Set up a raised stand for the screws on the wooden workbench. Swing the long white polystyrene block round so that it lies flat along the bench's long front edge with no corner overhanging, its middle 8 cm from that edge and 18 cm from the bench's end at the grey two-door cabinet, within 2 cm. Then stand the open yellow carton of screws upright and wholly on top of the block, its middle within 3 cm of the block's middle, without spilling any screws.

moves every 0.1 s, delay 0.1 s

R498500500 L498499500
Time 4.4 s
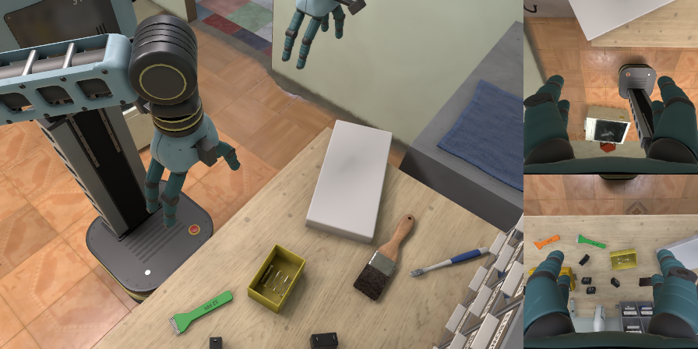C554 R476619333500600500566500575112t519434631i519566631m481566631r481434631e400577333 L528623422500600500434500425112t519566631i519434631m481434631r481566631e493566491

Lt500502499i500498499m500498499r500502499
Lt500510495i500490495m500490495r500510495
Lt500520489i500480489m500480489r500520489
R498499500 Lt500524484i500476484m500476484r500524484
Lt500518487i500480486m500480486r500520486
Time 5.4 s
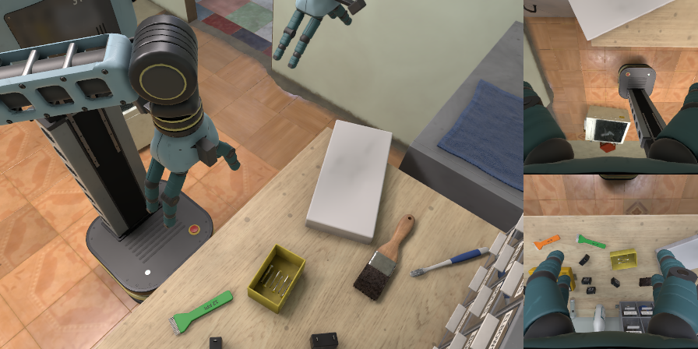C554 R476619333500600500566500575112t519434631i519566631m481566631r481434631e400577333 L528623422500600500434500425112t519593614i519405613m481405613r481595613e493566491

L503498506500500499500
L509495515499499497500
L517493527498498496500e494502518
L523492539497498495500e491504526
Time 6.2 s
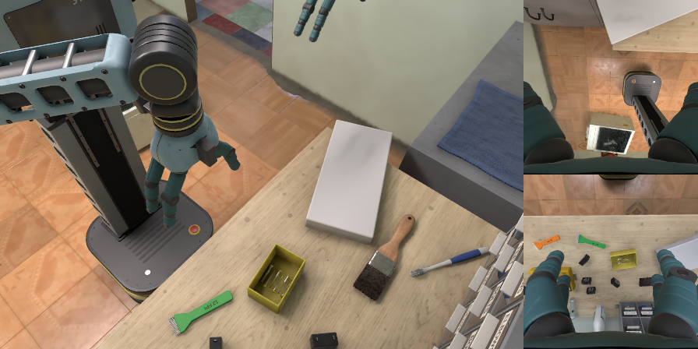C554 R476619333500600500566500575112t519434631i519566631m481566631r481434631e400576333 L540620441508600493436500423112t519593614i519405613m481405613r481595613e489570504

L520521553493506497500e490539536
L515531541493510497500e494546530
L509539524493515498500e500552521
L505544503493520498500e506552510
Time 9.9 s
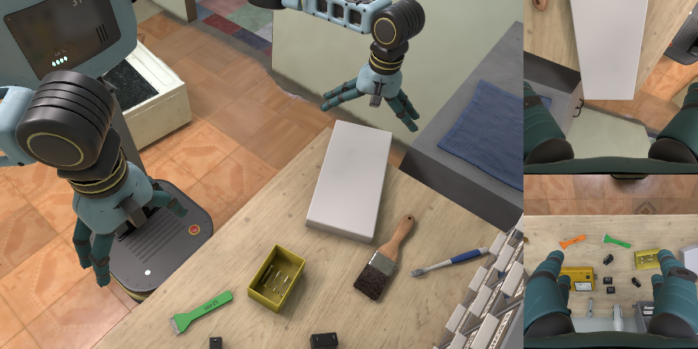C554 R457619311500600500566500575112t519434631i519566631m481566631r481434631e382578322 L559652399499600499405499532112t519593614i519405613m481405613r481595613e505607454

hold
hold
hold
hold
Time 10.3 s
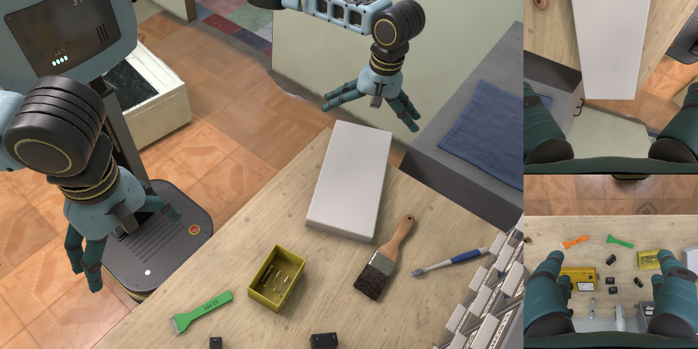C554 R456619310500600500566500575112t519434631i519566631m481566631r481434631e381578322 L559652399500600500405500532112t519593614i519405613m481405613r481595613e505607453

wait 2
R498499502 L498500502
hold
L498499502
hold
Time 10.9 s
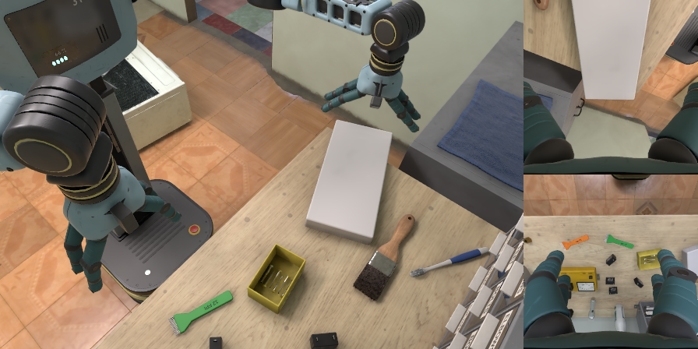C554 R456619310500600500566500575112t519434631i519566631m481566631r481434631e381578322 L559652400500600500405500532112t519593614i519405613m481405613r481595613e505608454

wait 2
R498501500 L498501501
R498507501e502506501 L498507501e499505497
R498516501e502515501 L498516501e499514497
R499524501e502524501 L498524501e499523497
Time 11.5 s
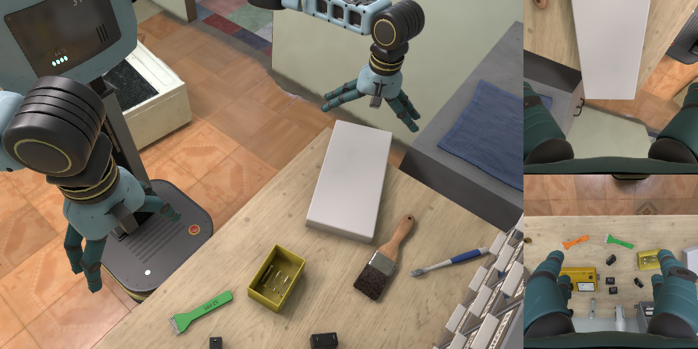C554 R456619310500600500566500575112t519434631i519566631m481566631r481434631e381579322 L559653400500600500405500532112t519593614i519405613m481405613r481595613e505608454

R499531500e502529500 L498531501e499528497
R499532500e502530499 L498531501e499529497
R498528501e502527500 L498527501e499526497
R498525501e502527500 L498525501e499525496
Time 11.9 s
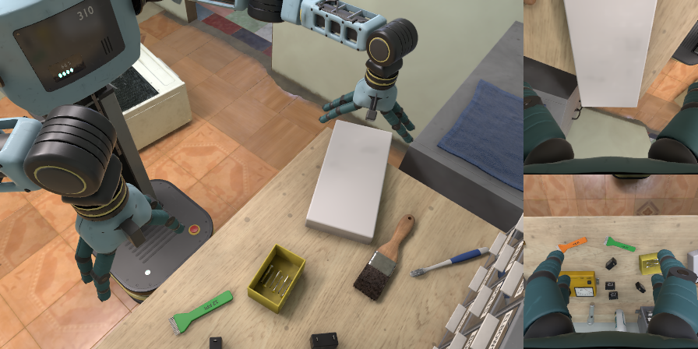C554 R456629310500600500566500575112t519434631i519566631m481566631r481434631e381587321 L559663400500600500405500532112t519593614i519405613m481405613r481595613e505616454

R498524501e502526501 L498525501e499525496
R499525501e503527501 L498525501e499526496
R499526501e503527501 L499525501e499526496
R499523501e503526501 L499522501e499524496
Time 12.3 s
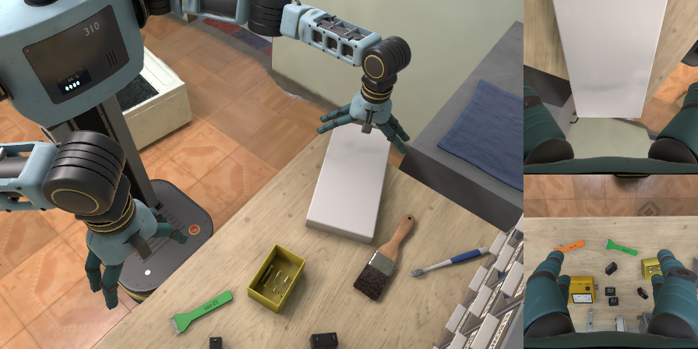C554 R456638310500600500566500575112t519434631i519566631m481566631r481434631e381596321 L559671400500600500405500532112t519593614i519405613m481405613r481595613e505625454

R499515501e503521502 L498515501e499519496
hold
hold
hold
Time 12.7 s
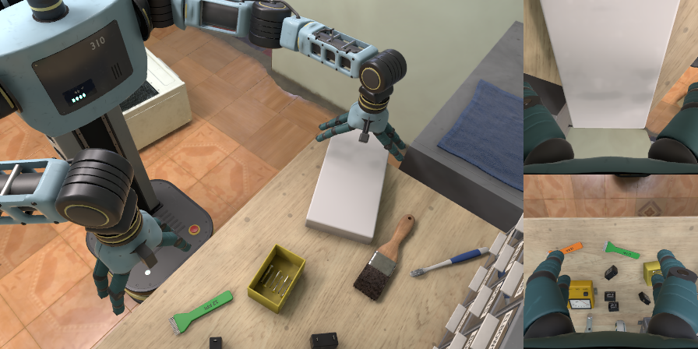C554 R456644310500600500566500575112t519434631i519566631m481566631r481434631e381603322 L559677400500600500405500532112t519593614i519405613m481405613r481595613e505632454

hold
R499501500
hold
L499501501
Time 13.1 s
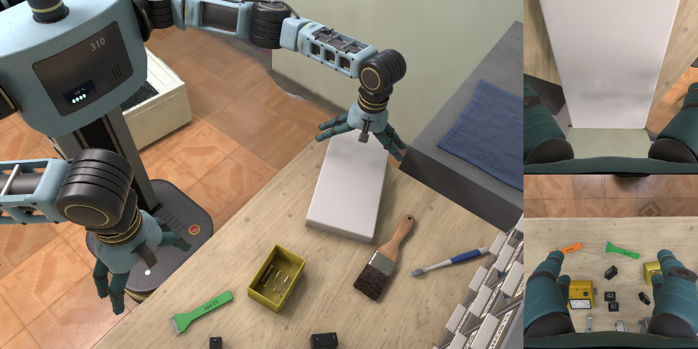C554 R456644310500600500566500575112t519434631i519566631m481566631r481434631e381603322 L559677400500600500405500532112t519593614i519405613m481405613r481595613e505632454

L499507501500501500500
L499515501
L500521500
L500523500
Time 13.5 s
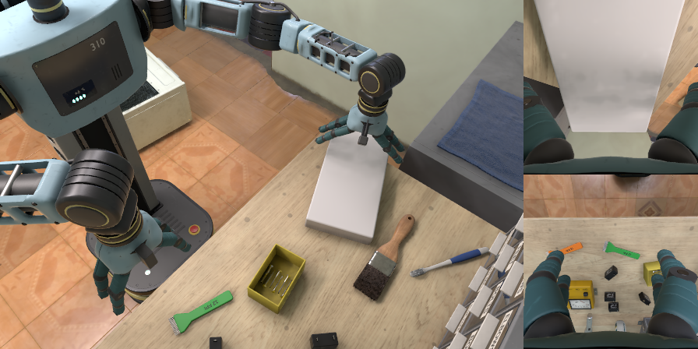C554 R456644310500600500566500575112t519434631i519566631m481566631r481434631e381603322 L559681400500600500405500532112t519593614i519405613m481405613r481595613e505633454

L500520500
L499516501
L499509501
hold
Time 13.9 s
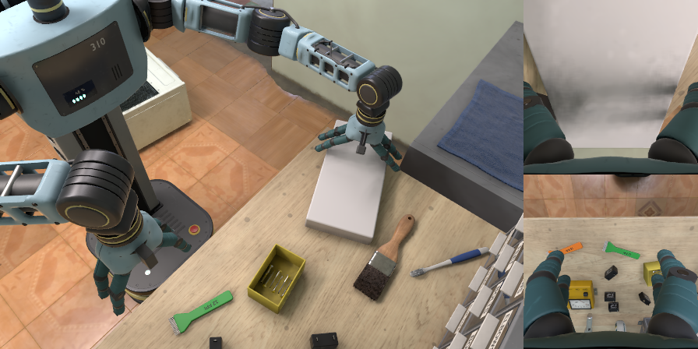C554 R456644310500600500566500575112t519434631i519566631m481566631r481434631e381603322 L560687400500600500405500532112t519593614i519405613m481405613r481595613e504636453

hold
Lt500494504i500506504m500506504r500494504
hold
Lt500494504
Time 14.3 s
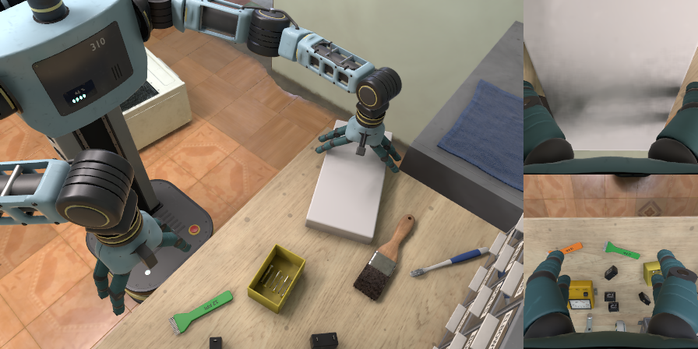C554 R456644310500600500566500575112t519434631i519566631m481566631r481434631e381603322 L560688399500600500405500532112t519590616i519408615m481408615r481592615e504637453

Lt500494503i500504502m500504502r500496502
Lt500494503i500506503m500506503r500494503
Lt500499500i500506503m500506503r500494503
Lt500502499i500499499m500499499r500495503
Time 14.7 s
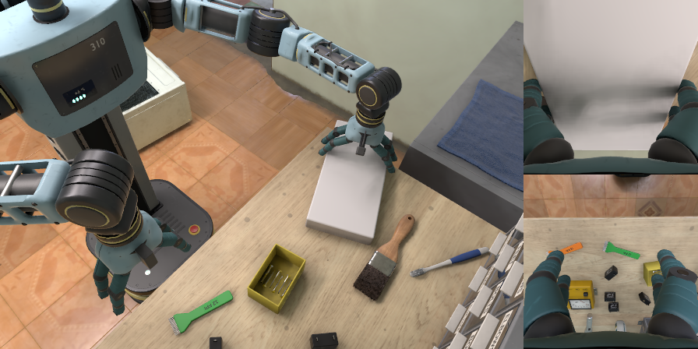C554 R456644310500600500566500575112t519434631i519566631m481566631r481434631e381603322 L560688399500600500405500532112t519583620i519415619m481415619r481584620e504636453

Lt500497502i500502502m500502502r500498501
Lt500492504i500506504m500506504r500494504
Li500508505m500508505r500495504
Lt500494503
Li500509505
hold
Li500508505m500508505
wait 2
L492501499500504500500
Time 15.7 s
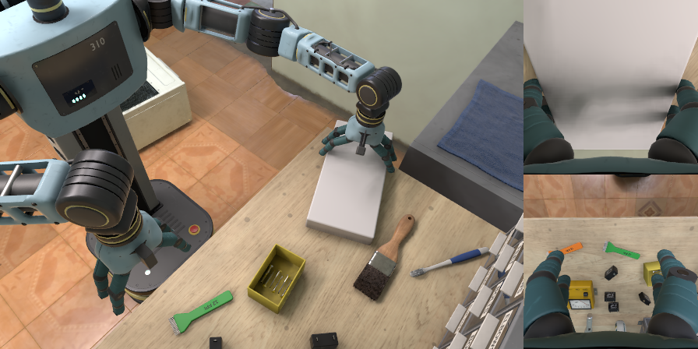C554 R456644310500600500566500575112t519434631i519566631m481566631r481434631e381603322 L560688400500600500405500532112t519582621i519415619m481415619r481584621e504636453

L485501497500507500500
L479501495500512500500
L476501494500514500500
L476501494500516500500m500509505r500496502
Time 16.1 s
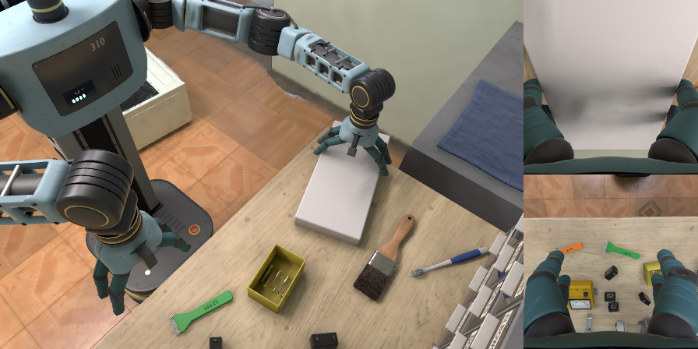C554 R456644310500600500566500575112t519434631i519566631m481566631r481434631e381603322 L555688398500600500409500541112t519582621i519415619m481415619r481584621e505638456

L476501493500517500500
L476501493500517500500
L476501493500516500500
L477501494500514500500
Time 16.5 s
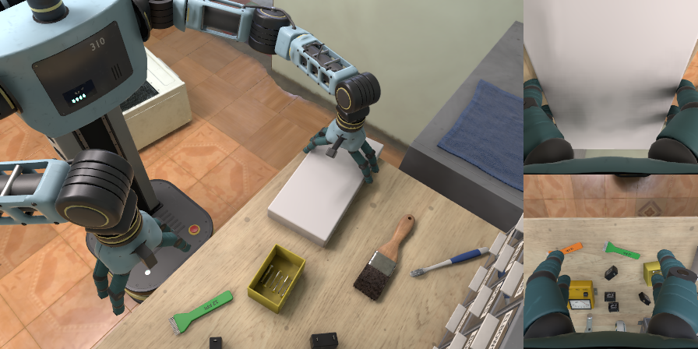C554 R456644310500600500566500575112t519434631i519566631m481566631r481434631e381603322 L548688396500600500418500557112t519582621i519415619m481415619r481584620e505639459

L481501495500511500500
L487501497
hold
Li500509506m500507505r500497502
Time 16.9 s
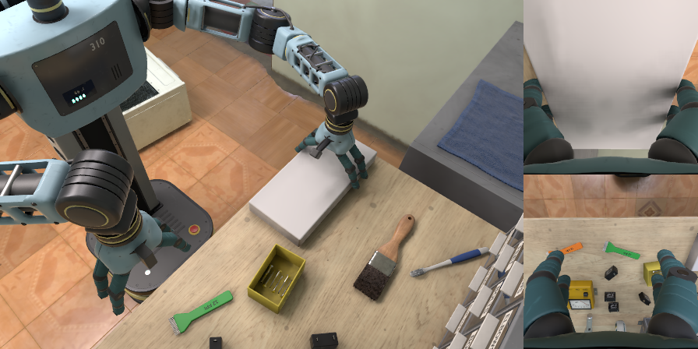C554 R456644310500600500566500575112t519434631i519566631m481566631r481434631e381603322 L542688394501600500425500566112t519582621i519415619m481415620r481583620e505641461

hold
hold
L499499501
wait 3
Lt500497502i500505503m500505503r500498501
Lt500499500i500501500m500501500r500499500
L499500500t500502499i500498499m500498499r500502499
Lt500504497i500495497m500495497r500505497
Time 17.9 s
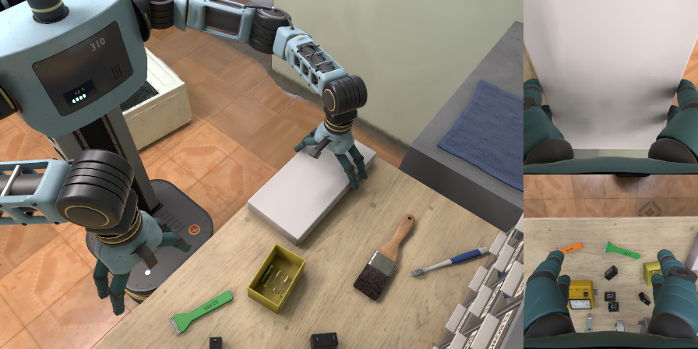C554 R456644310500600500566500575112t519434631i519566631m481566631r481434631e381603322 L542687394500600500425500566112t519582621i519414619m481414619r481583620e505641462

Lt500511492i500492494m500492494r500510493
Lt500514490i500493495m500493495r500509494
Lt500512491
L499499501t500505496i500498499
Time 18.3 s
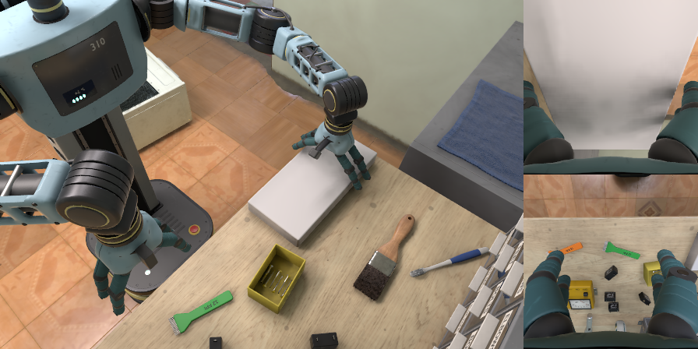C554 R456644310500600500566500575112t519434631i519566631m481566631r481434631e381603322 L542688394500600500425500566112t519593614i519406613m481406613r481593614e505641461

L499496501
L499490501
L498480500
L498467500499500501500
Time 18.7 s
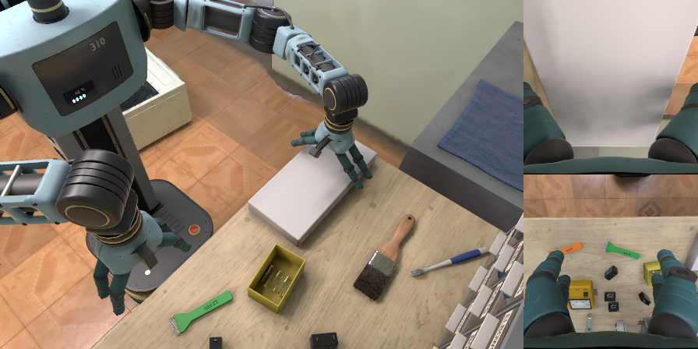C554 R456644310500600500566500575112t519434631i519566631m481566631r481434631e381603322 L542686394500600500425500566112t519595612i519405613m481405612r481595613e505640461

L497457496498499501500t500489507i500511507m500511507r500489507
L493450488495498502500t500486509i500514509m500514509r500486509
L487452476492497503500t500487508
L481464462490496504500t500488508i500511506m500511507r500489506
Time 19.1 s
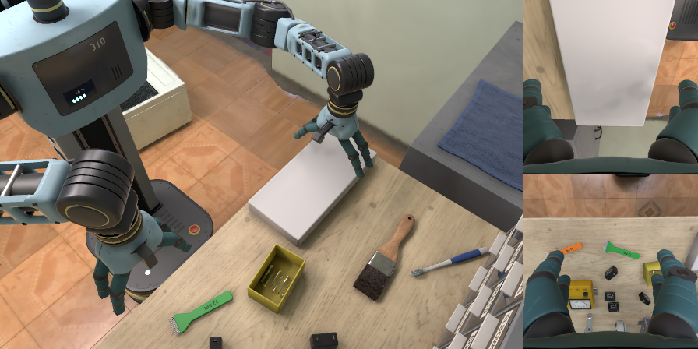C554 R456644310500600500566500575112t519434631i519566631m481566631r481434631e381603322 L541672392499600497424501565112t519583620i519415620m481415620r481584620e506636460

L476479450488496505500t500488508i500511506m500511507r500490506
L473491444487495506500t500488508i500512508m500511507r500487508
L471496441486495506500t500488505i500511507m500513507r500488507e490501470
L471499441486495506500t500487503i500510505m500512505r500489505e489500470
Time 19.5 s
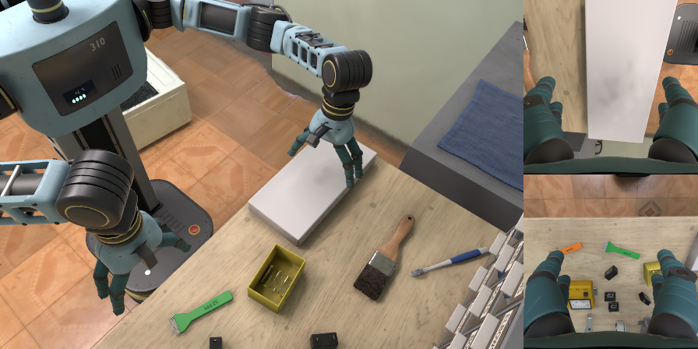C554 R456644310500600500566500575112t519434631i519566631m481566631r481434631e381603322 L533665375493598483421505561112t519569630i519428627m481427627r481572628e504633451

L471500441485495506500t500489501i500512503m500511503r500489503
L471500441485494506500t500495500i500511501m500508501
L471500441485494506500t500498499i500506500m500506500r500494500
L471500440485495505500i500504500m500505500r500496500
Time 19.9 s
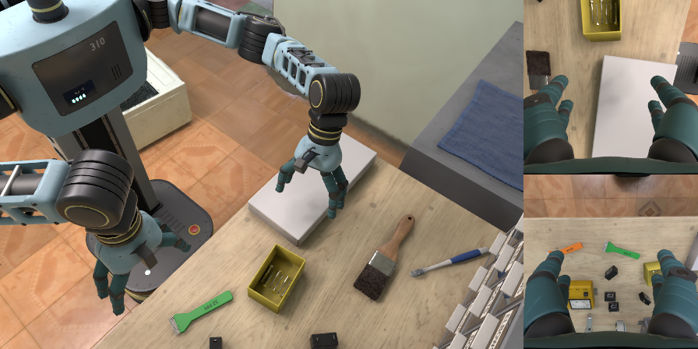C554 R456644310500600500566500575112t519434631i519566631m481566631r481434631e381603322 L524665355488594468417508555101t519557631i519441631m481439631r481560631e500634441

L472502442486495505500t500496500i500504501m500505501r500496501
L473504446488496504500t500500501i500501500m500502500r500498500
L477508454490496504500t500501500
L482513466492497502500
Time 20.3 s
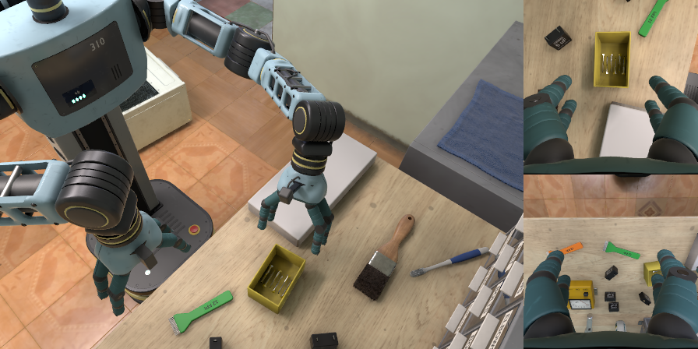C554 R456644310500600500566500575112t519434631i519566631m481566631r481434631e381603322 L515665335484587454414510549096t519556631i519444631m481444631r481557632e494634430

L489516478495498501500m500499500
L494512490
L498506497498499500500
hold
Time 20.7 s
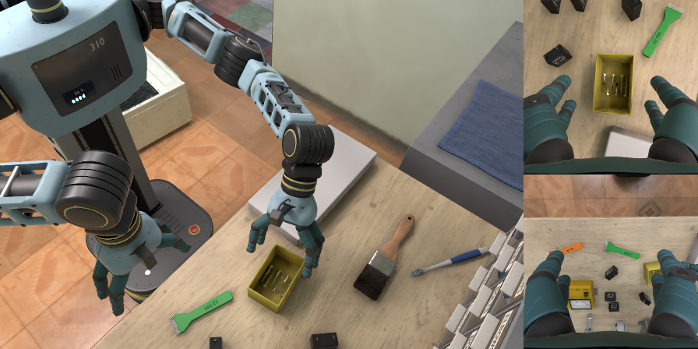C554 R456644310500600500566500575112t519434631i519566631m481566631r481434631e381603322 L511669327484584449412511547098t519557631i519443631m481443631r481556631e489635425

hold
hold
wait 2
L500500503
hold
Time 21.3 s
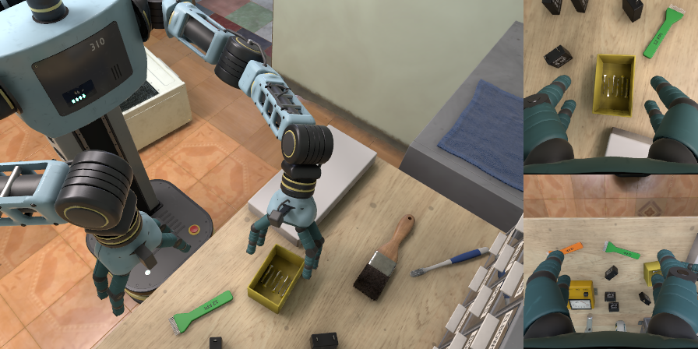C554 R456644310500600500566500575112t519434631i519566631m481566631r481434631e381603322 L511670327484584448412512546098t519557631i519443631m481443631r481556631e489636425

hold
hold
L499507502
L499514502
L499523502
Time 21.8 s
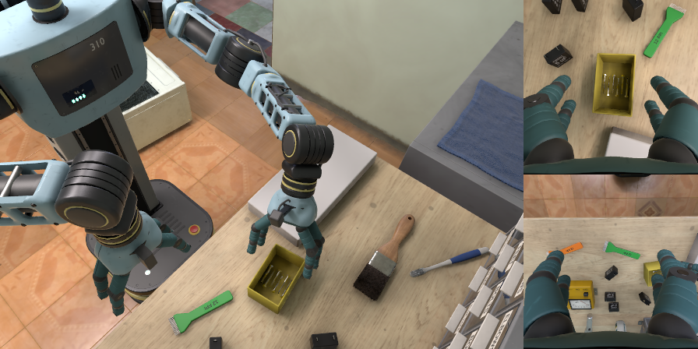C554 R456644310500600500566500575112t519434631i519566631m481566631r481434631e381603322 L511670327484584448412512546098t519557631i519443631m481443631r481556631e489637425

L500527502t500494500i500505500m500505500r500496500
L500528503
L500525503t500494500i500505500r500496500
L499520503i500505500m500505500r500496500
